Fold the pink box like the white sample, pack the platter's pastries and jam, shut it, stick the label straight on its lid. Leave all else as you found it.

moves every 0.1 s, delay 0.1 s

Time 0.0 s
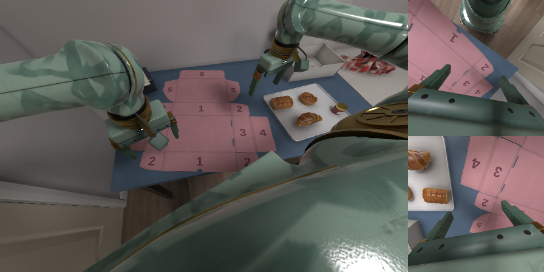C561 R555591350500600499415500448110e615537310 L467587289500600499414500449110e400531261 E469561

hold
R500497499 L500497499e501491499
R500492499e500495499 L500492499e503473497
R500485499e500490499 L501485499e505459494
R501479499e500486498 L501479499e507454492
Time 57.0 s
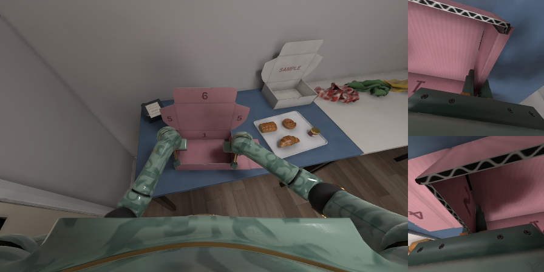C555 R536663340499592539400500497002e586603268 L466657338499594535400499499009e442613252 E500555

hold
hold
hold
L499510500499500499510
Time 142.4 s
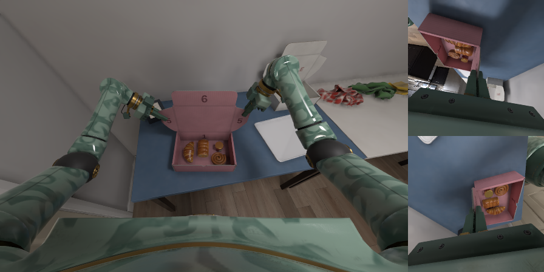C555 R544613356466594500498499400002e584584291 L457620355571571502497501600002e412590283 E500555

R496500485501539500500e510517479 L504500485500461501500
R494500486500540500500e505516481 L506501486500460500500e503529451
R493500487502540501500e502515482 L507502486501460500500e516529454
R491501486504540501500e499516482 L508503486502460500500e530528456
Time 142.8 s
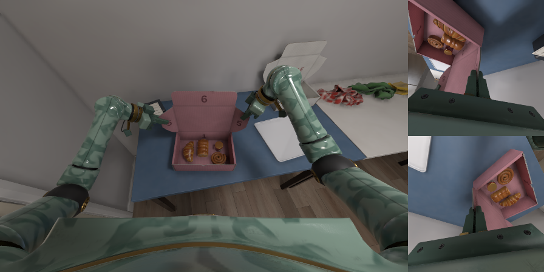C555 R542613351471594518447500415002e588591283 L459620350560570539447499584002e409602263 E500555

R490502486504540501500e493515485 L510504487503461499500e546526459
R489502488505540502500e486515488 L510505489503461498500
R489503489506538503500e481516488 L510506490504462497500
R489504490507536504500 L509507490505463496500
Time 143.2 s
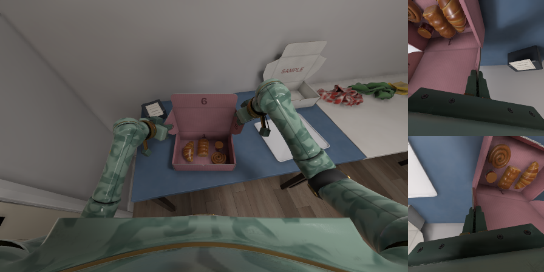C555 R537613345486592538408503460002e585598276 L463620345528565570408497540002e427614244 E500555

R490505489509533504500 L508508490507467495500e545502471
R493507487513527504500 L505511489511473495500e515500475
R498513481520515503500 L499515485518485497500e486499468
R502518476526506501500 L495519481524494499500e472497462
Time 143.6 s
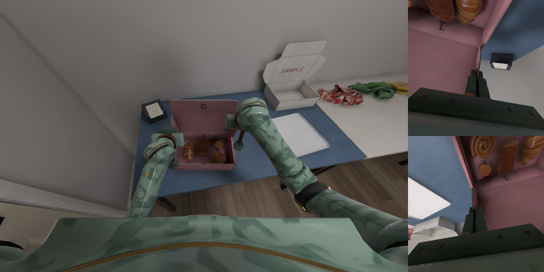C555 R532615339502585553400499506002e577605268 L468621341496553585400502494002e445616231 E500555

R504521476527501499500 L494520481526498501500e473496468
R505522480526500498500 L494521485524499502500e479496482
R505521483523499498500 L494520488522500502500e483498494
R504514488515499498500 L495514492514499501500e491499499
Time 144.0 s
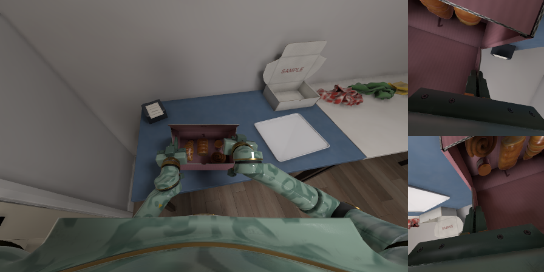C555 R532624330502559581400495506002e594605254 L468629333495518598400505494003e433614218 E500555

R504505495506501499500 L496506497505498500500
R503501500 L496502500
hold
R503500501501501500522
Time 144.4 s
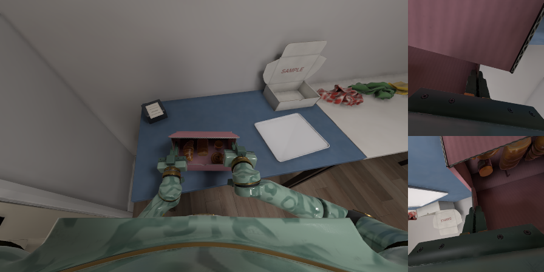C555 R532627327502548588400496504002e597604250 L469632331497506600400504497002e430614218 E500555

hold
hold
hold
R500499498
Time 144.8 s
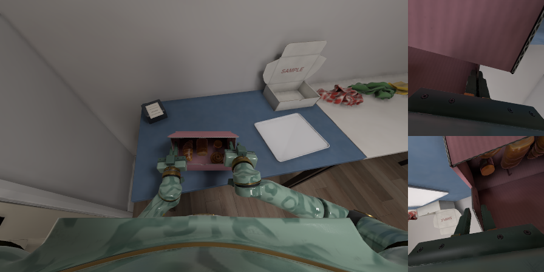C555 R533627327502547588400496505024e598604250 L468632331496505600400504495002e430614218 E500555

R500491485500498498500
R503483473499496495500e511496489
R520483481497492492500e531481496
R540485499495488490505e552460505
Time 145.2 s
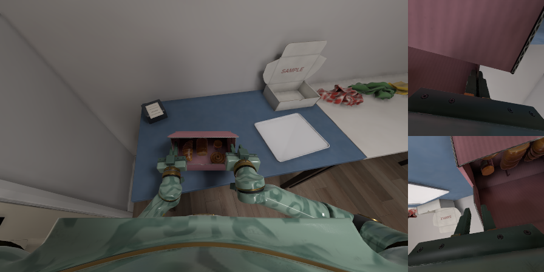C555 R533624321501547588400499502024e600604247 L468632331495505600400504495002e430614218 E500555

R546481509490480484500e562439516
R540473510485472477514
R522462508483468474500
R503454506482468474513
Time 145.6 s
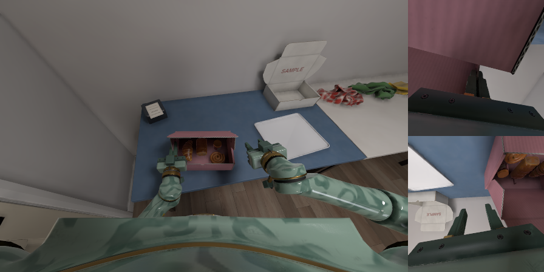C555 R550615322490560579406520472043e623580253 L467632331495505600400504495002e430614218 E500555

R485453505482467474500
R472458505481466474514
R460469507481465473500
R450481507482465473514
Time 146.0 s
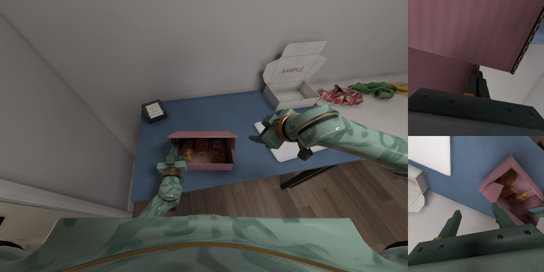C555 R547597324485583554442536427070e622565273 L467632331495505600400504495002e430614218 E500555

R445489508485469476500 L499501501500500499500
R445494509488476481505
R445496510492486488500
R444496510
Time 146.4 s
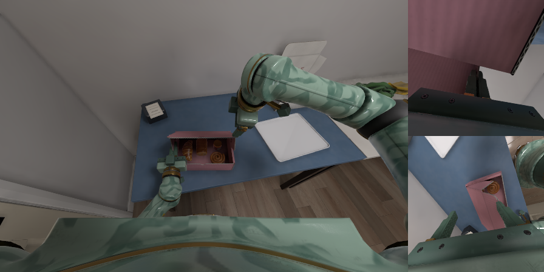C555 R525592328498596528494528404089e595555301 L468632331495505600400504495002e430614218 E500555

R448502510
R455510509e457511507
R471514501
R488515490
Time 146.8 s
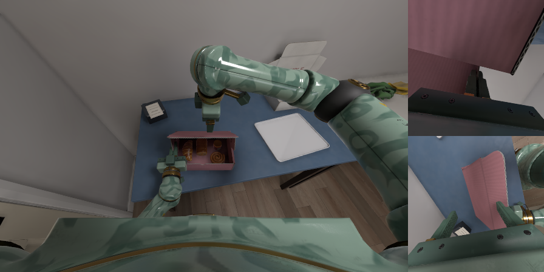C555 R503593332502597525500525403089e572553309 L468632331495505600400504495002e430614218 E500555

R498519483498500501500
R500525482495500501500
R500529486494500501500 L499500500
R500531491495500501500e501525492
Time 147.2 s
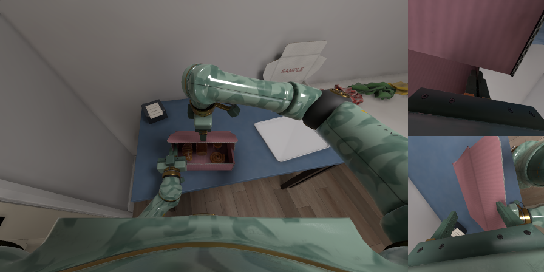C555 R500601326501598522499522402089e570558308 L467633331495504600400505495002e430614218 E500555

R501531497493500500500e499526491
R501531502491500500485
R501530505491500500500
R501528505495501500469
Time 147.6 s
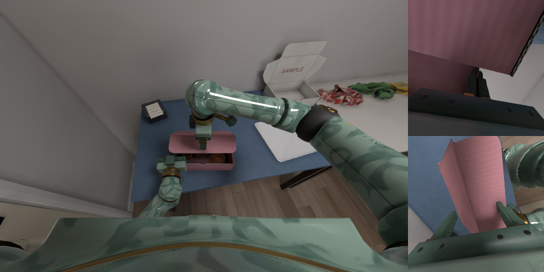C555 R500613325500599511499511401089e570568305 L467633331495504600400504495002e430614218 E500555

R502521508507501500500
R502515510520500500500
R502510508518500500500
R501504504509501500500
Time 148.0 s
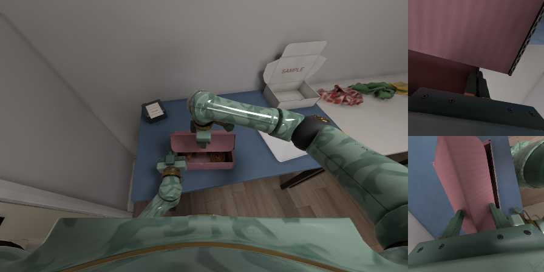C555 R500621327500598519500519402059e570574302 L467633331495505600400504494002e431614218 E500555

hold
hold
R501501501501500500497 L501499499501501499522
R501501501501500500496
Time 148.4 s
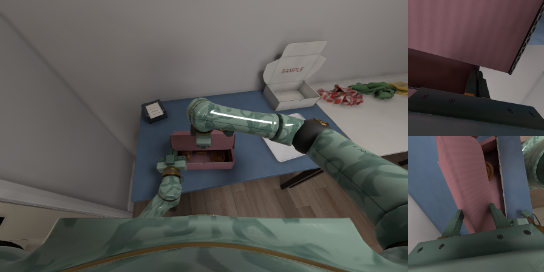C555 R500622328500597526499526403059e570575301 L467633331494506600400504494002e431614218 E500555

R501501501500501500510
R500501500
R500500501500501500490 L500500499500500500500
L498499488500500501500
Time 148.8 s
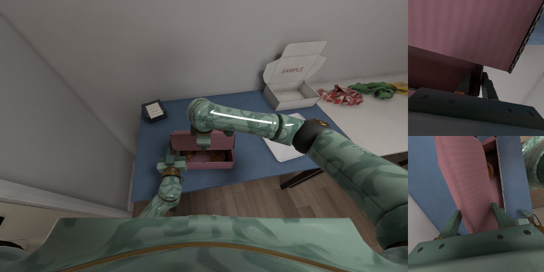C555 R500622328501597526499526403068e570575301 L467632331495505600400505495024e430614218 E500555

L496498472500501502500
L495498462500502503500
L493498462500502504500
L475496475499502502500
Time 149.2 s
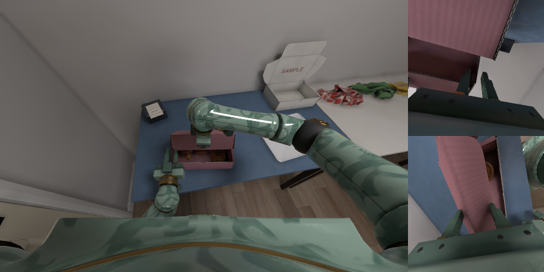C555 R500622328501596526499526404059e570575301 L466632321496505600400502496024e426611210 E500555

L452493491497502499492
R500501500 L450494504491503495500
L465497511485506492500e471487498
L477497514483507490500
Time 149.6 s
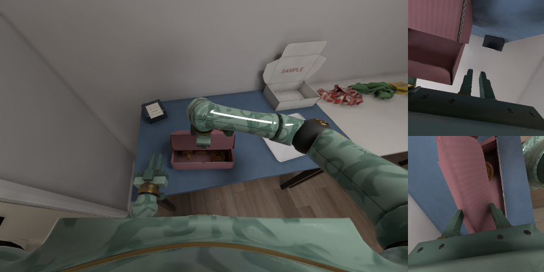C555 R500622328501596526499526404059e571575301 L451630315500513599400503500016e412604203 E500555

L481496515483508490500
L485497519481509489492e435470550
L490498527477510487500e433459571
L494499533475511487500e444451578
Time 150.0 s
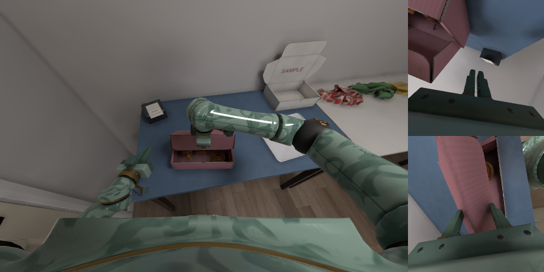C555 R500622328501596526499526404059e570575301 L442629322516536592402519509007e391596214 E500555

L495500533474511488493
L499501529476509488500
L505503526479508489500
L509504524480508489500
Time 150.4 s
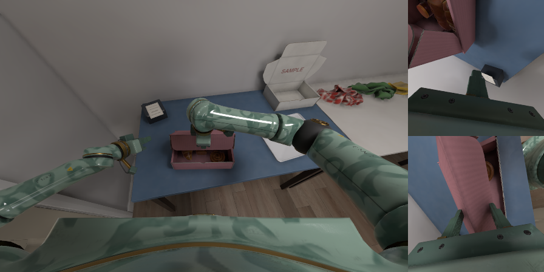C555 R500622328501596526499526404059e570575301 L439629335536561571409540512000e373577244 E500555

L509503524480508490500
L514505524479509489500
L522508524478510488500e528512542
L528509522477510487500e539522542
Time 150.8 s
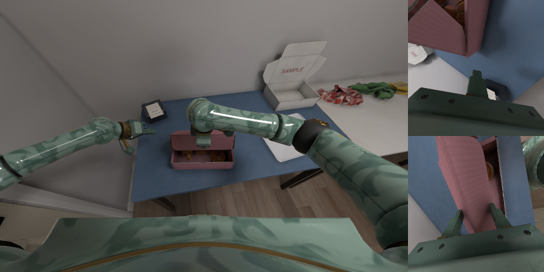C555 R500622328501596527499527404059e570575301 L442632346553571546418556508000e376571263 E500555

L532510524479509487500
L536514533486506491500
L540521536493503496500
L541529523
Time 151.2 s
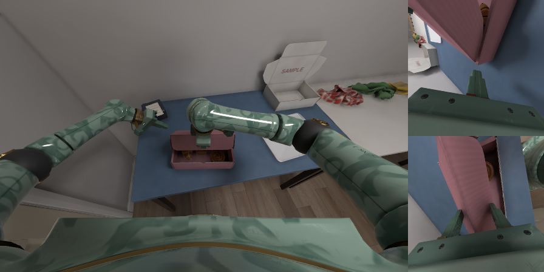C555 R500622328501596526499526404059e570575301 L455637358569570518429570500000e396579282 E500555

L536533508
L526529501500499501500
L517520499
L508510495
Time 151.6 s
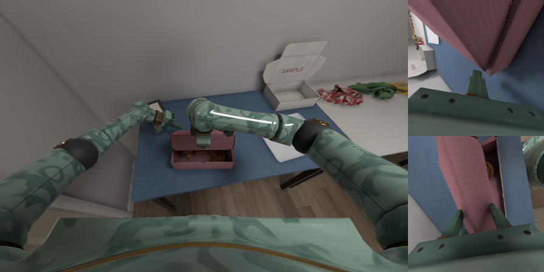C555 R500622328501596526499526404059e570575301 L471649364570570515430571499000e416584291 E500555

L502504491
hold
L499500498
hold
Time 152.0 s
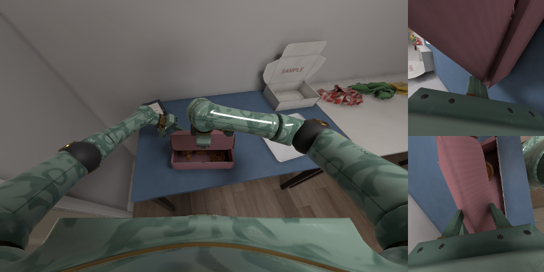C555 R500622328501596526499526404059e570575301 L473651362570570516429571499000e416585289 E500555

hold
R498512498510499500500
R496522495520498500500
R497526491522498500500
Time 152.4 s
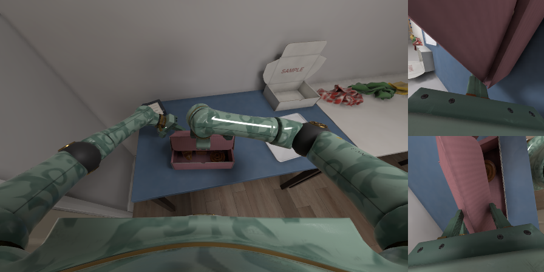C555 R500625328500594535500535406059e570576300 L473652362570570515429571499000e416585289 E500555

R498524490520499500497
R499523491517500501508
R499520492513499501497
R499516494503499500500
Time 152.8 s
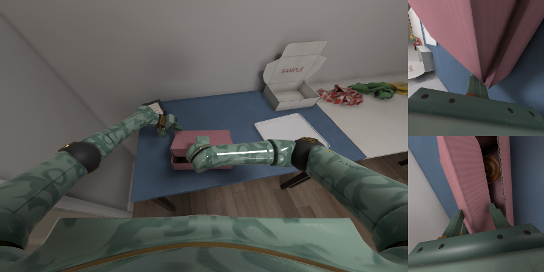C555 R499634324500580560501560420058e571586294 L473652362570570515429571499000e416585289 E500555

R500511494492500500513
R500505491484500500500
R500500489480500500516
R500498487478500500500
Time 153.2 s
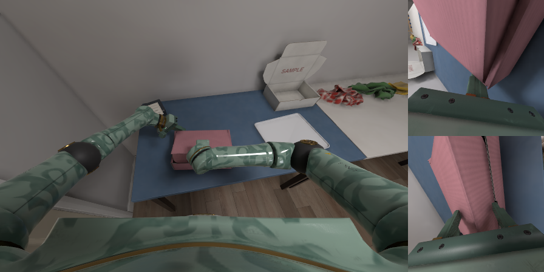C555 R499638320500587549502549413084e571587292 L473652362570570515429571499000e416585289 E500555

R500496487480500500505
R500498490487500500500
R500501495
R500510496503500500500
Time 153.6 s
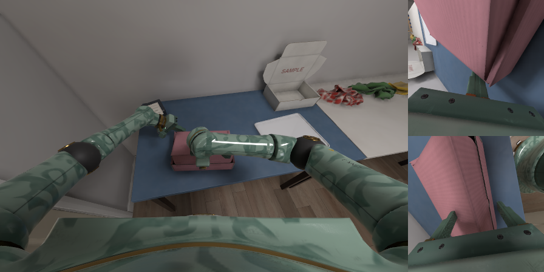C555 R499637316500596528502528404092e571585294 L473652362570570516429571499000e416585289 E500555

R500519494507500500500
R500521494
R500519495
R500516497
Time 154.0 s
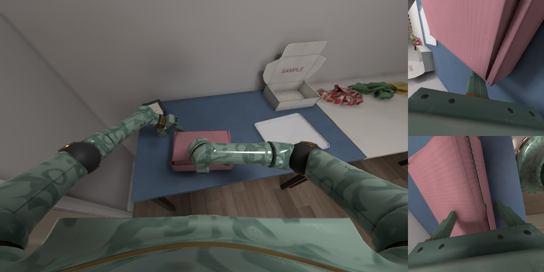C555 R499644315500594534502534406092e571588292 L473652362570570516429571499000e416585289 E500555

R501514498
R500509499
R500505500500501500500
hold
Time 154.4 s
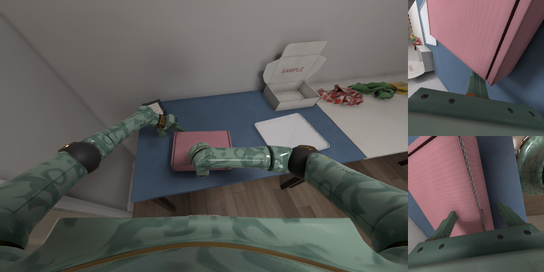C555 R499649314500594534502534406091e571590290 L473652362570570516429571499000e416585289 E500555

R501501500500500500500
hold
hold
R500484499 L485484499
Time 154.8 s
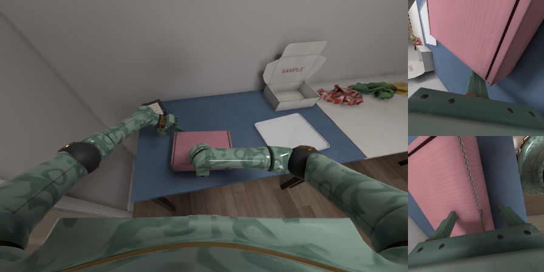C555 R499649314500594535502535406091e571590290 L473652362570570516429571499000e416585289 E500555

R501466500 L471470499
R504453503 L471474501503501503500
R511452507499500500500 L479486504506503508510
R526465516495499503500 L483493507515508520507
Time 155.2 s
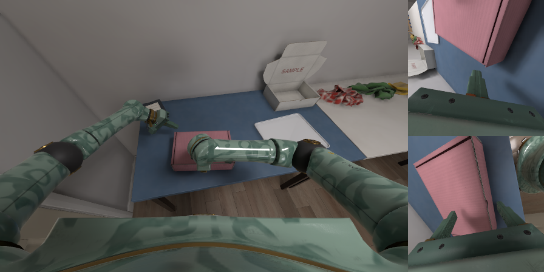C555 R500634315499594534502534406091e572587293 L463643362567572517427568501000e407582287 E500555

R539480523491499505470 L482495509524512531512
R545488526489499506500 L480494509528514536500
R546490526488498507460 L479492509529514537520
R546490527488498507469 L478490511529514537500
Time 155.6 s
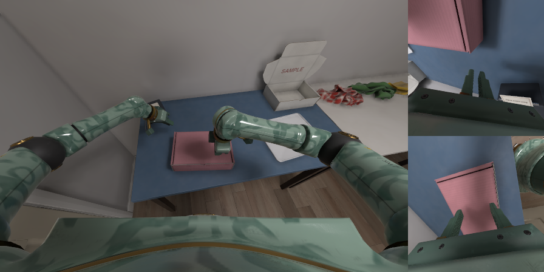C555 R516626325492597521501521402047e587579294 L455640366536587535409524533020e399576287 E500555

R546490527489498507460 L478489512529514537508
R546490526489498507470 L479488512529514538500
R542491524489499506500 L480487511529514538509e499507494
R526494515493499503500 L481485511530513538500e499508493
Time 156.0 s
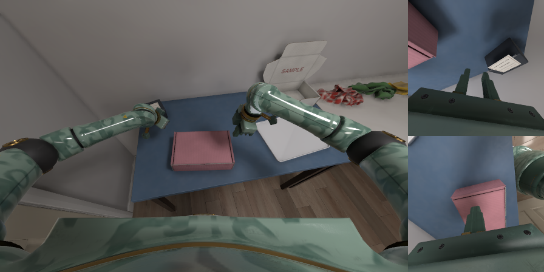C555 R536622336481598503502504400000e601572290 L446636370501574567423458548037e396575285 E500555

L482487510530513538503e500511492
L485493508530514538500e504514492
L489500506528513536500e509516494
L495507503520509525500
